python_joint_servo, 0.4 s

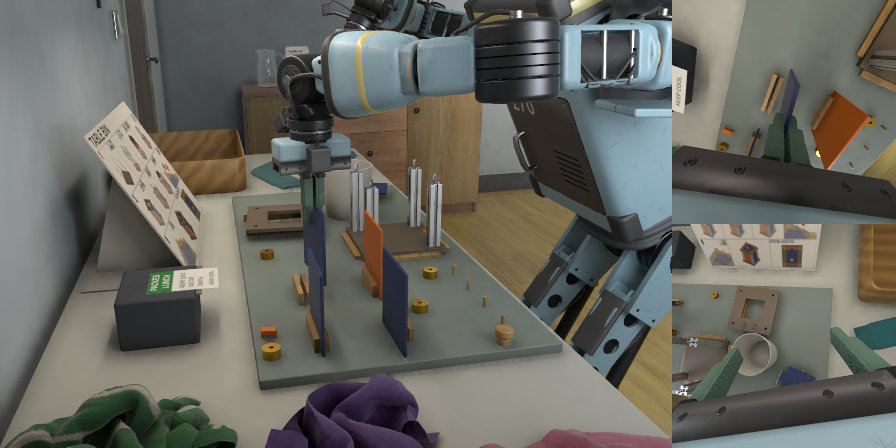R joints 140 79 -98 135 -97 72 -139, 447 -303 291, 54 17 -83, 30 -96 0, 110. L joints 118 33 -98 85 93 -84 -29, 567 185 145, 0 0 -100, -99 -16 -1, 3. Torso joints 422. Base. Camera 705 1114 449, -17 -93 -32, -98 19 -2
right.servo_j([2.440, 1.388, -1.702, 2.354, -1.686, 1.259, -2.428])
right.gripper.move(0.110)
left.servo_j([2.058, 0.571, -1.711, 1.489, 1.615, -1.462, -0.500])
left.gripper.move(0.003)
torso.move(0.422)
base.move(0.000, 0.000, 0.000)

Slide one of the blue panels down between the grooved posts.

right.servo_j([2.439, 1.386, -1.703, 2.354, -1.688, 1.260, -2.427])
left.servo_j([2.212, 0.517, -1.652, 1.619, 1.741, -1.586, 0.088])
left.gripper.move(0.000)
